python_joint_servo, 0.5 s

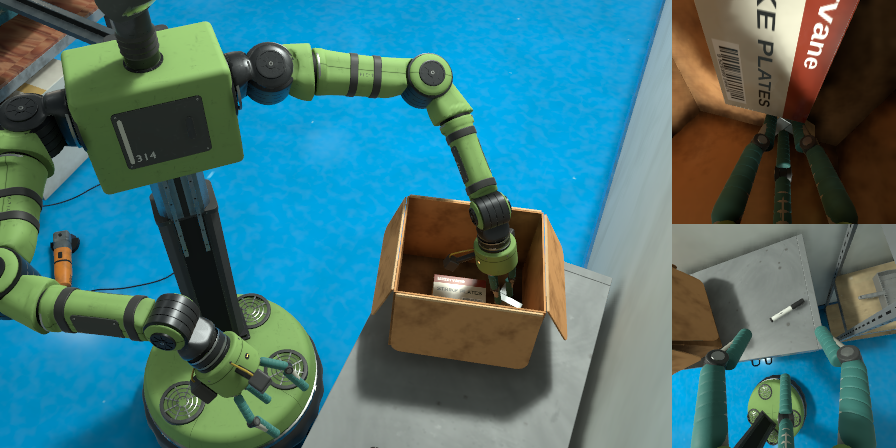R joints 82 19 -81 80 -105 55 -3, 616 58 251, 40 52 -76, 87 -47 13, 80. L joints 57 79 -89 76 -100 43 -77, 432 584 34, 26 16 -95, -95 -13 -28, 21. Torso joints 885. Camera 1064 -2 1236, -60 21 -77, 33 94 -1
right.servo_j([1.424, 0.331, -1.408, 1.394, -1.831, 0.954, -0.047])
right.gripper.move(0.080)
left.servo_j([1.000, 1.386, -1.562, 1.328, -1.741, 0.750, -1.352])
left.gripper.move(0.021)
torso.move(0.885)

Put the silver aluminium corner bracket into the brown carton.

right.servo_j([1.424, 0.332, -1.408, 1.396, -1.831, 0.955, -0.046])
left.servo_j([1.028, 1.428, -1.541, 1.393, -1.755, 0.798, -1.334])
left.gripper.move(0.034)
